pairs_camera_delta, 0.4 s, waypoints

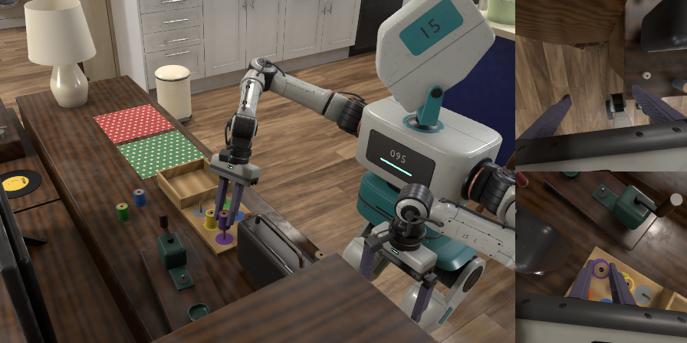R -91 127 1282, -21 94 27, -84 -32 44, 32. L 285 276 1023, -3 83 55, -61 -45 65, 128. Base. Camera 1659, 3 -83 -55

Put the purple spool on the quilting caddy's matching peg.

R: position x=-1 y=+22 z=+15 rotation rx=-0.1 ry=+0.0 rz=+0.0 grip=-5
